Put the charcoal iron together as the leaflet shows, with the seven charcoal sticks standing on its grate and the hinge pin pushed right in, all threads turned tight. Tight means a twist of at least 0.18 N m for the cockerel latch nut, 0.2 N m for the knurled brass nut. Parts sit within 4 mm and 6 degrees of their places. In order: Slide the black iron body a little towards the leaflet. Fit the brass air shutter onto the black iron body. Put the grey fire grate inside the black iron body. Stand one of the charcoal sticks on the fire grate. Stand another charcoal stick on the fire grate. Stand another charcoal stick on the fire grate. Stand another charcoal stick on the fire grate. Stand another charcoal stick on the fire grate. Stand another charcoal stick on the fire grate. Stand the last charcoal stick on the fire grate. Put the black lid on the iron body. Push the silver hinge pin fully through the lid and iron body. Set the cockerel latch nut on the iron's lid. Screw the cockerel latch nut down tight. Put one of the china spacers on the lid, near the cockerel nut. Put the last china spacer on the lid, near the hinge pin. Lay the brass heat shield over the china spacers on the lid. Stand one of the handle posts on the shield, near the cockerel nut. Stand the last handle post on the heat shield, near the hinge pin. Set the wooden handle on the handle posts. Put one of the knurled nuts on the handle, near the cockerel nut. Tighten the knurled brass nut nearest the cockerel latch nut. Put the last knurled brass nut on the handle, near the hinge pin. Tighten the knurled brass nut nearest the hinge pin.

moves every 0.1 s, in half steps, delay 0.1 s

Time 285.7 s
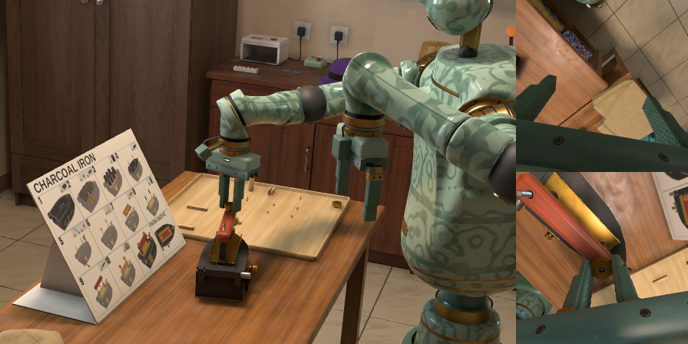C519 R495673686500600500418500558024e536627746 L547629591500600500528500404110e599594544

R503496501500566500500
R502496499499592498500
R502496499499604498500
R502496499497610499500
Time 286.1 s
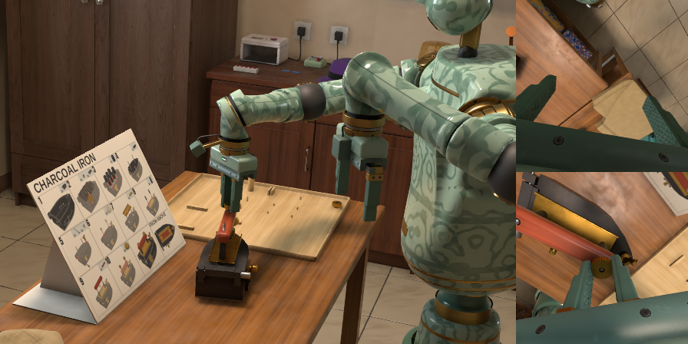C519 R495673686500600500449499586024e535625746 L547629591500600500528500404110e599594544

R502498499497610499500
R502498499497610499500
R502498499497612499500
R502498499497612499500
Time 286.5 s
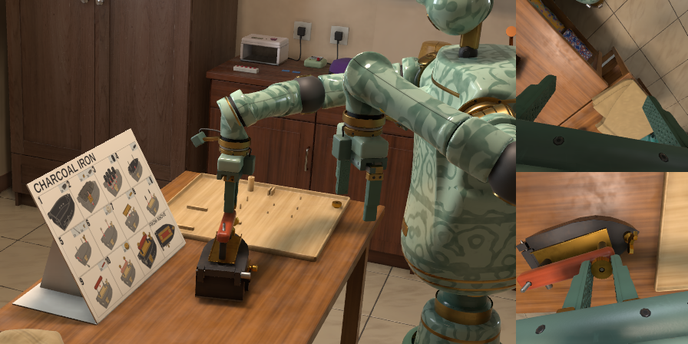C519 R495673686500600501527499596024e534620747 L547629591500600500528500404110e599594544

R502498499497610499500
R502498499497610499500e498474505
R502498499497610499500
R502498499497612499500
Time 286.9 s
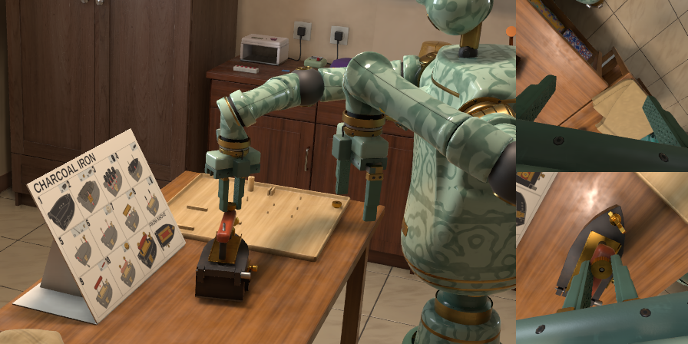C519 R495673686500600501589500545024e533615748 L547629591500600500528500404110e599593544

R502498499497612499500
R502498499497610499500
R502498499497610499500
R502498499497610499500
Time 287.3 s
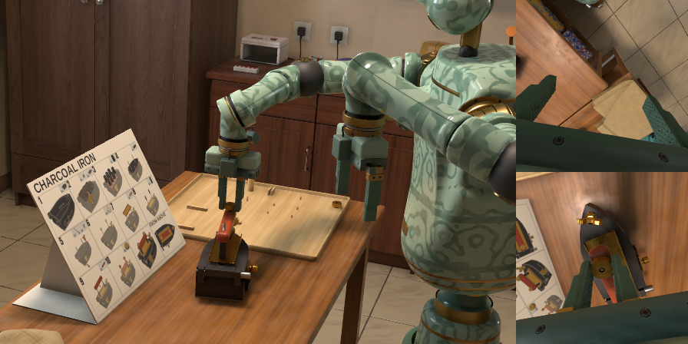C519 R495673686500600500594500465024e533610748 L547629591500600500528500404110e599593544

R502498499496612497500
R504498498496610497500e498468496
R504498498496608497500
R504498498497598499500
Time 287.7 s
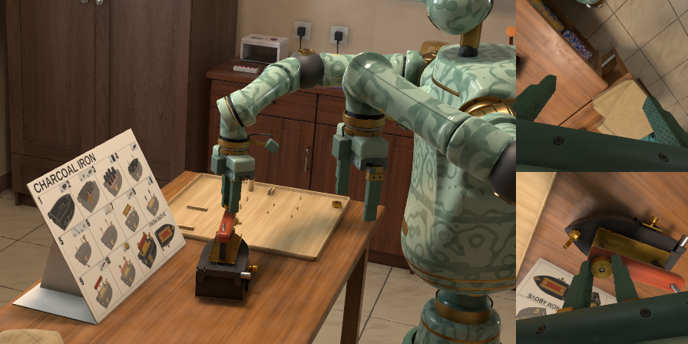C519 R494673686500600500538500408024e533605747 L547629591500600500528500404110e599593544

R504498498497580499500
R504498498497546499500
R504498498497512499513
R504498498497470499500
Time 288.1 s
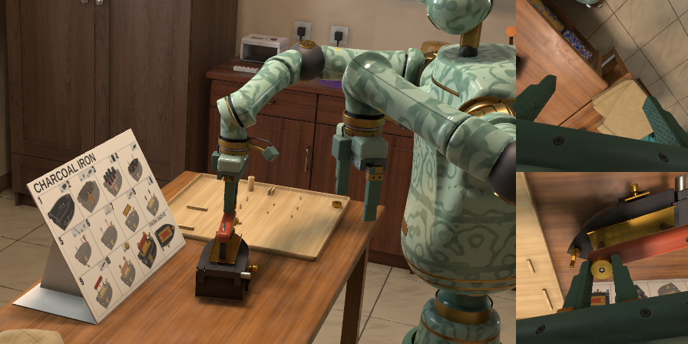C519 R494673686499600501482501402024e533600746 L547629591500600500528500404110e599593544

R502498499500436500500
R501498502500410500500
R499498503500396500500
R501500502501390502500
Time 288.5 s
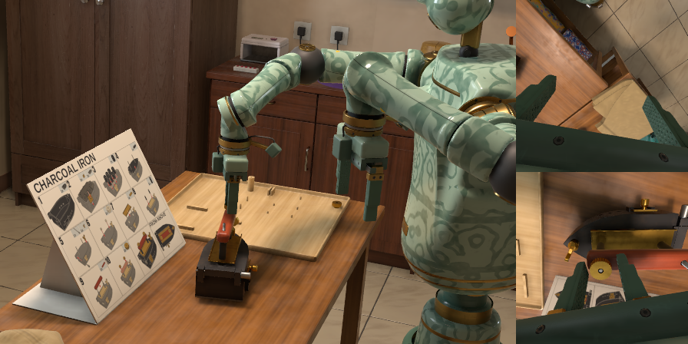C519 R495673686500600500522500403037e533604747 L547629591500600500528500404110e599593544

R500500500501388502500
R500500500501388502500
R500500500501390502500
R501500502501390502500
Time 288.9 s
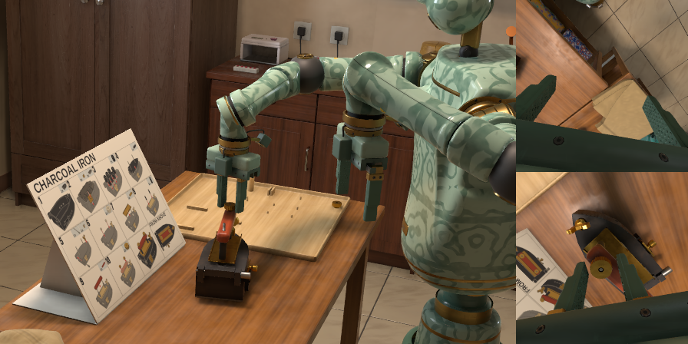C519 R495673686500600500587500450037e533609748 L547629591500600500528500404110e599593544

R501498502501388502500
R501498502501388502500
R500500500501388502500
R500500500501390502500
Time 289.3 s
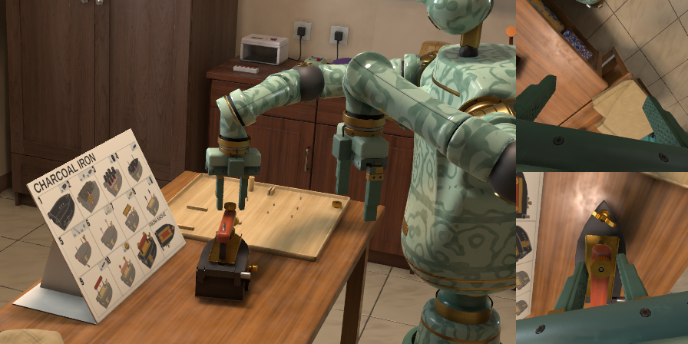C519 R495673686501600500595499530037e533615748 L547629591500600500528500404110e599593544

R502500499501390502500
R502498499501390502500
R502500499501388502500
R500500500501388502500
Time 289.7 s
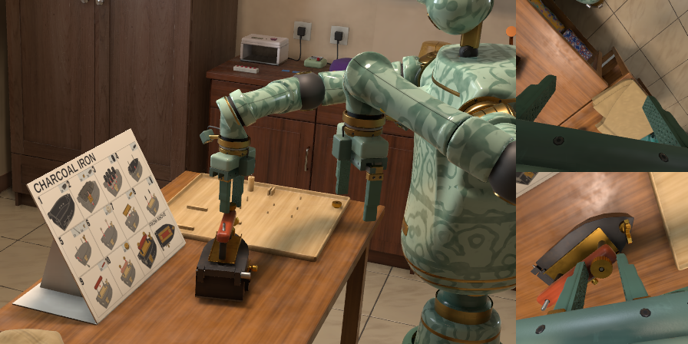C519 R495673686500600500543500590037e534619748 L547629591500600500528500404110e599593544

R500500500501388502500
R501500502501390502500
R501500502501392502500
R500500500501402502500
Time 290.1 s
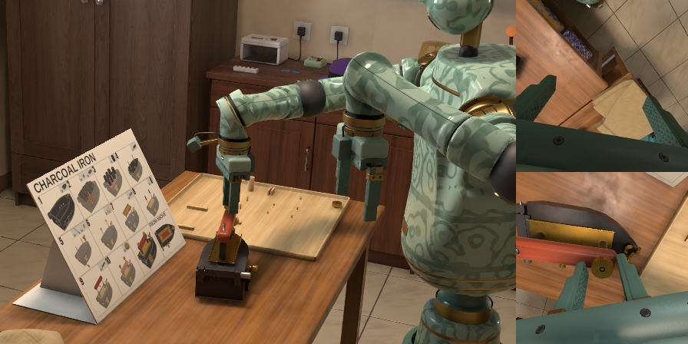C519 R495673686500600500462500593037e535624747 L547629591500600500528500404110e599593544

R500498500501420502500
R503498501500454500500
hold
R500500500500498500500
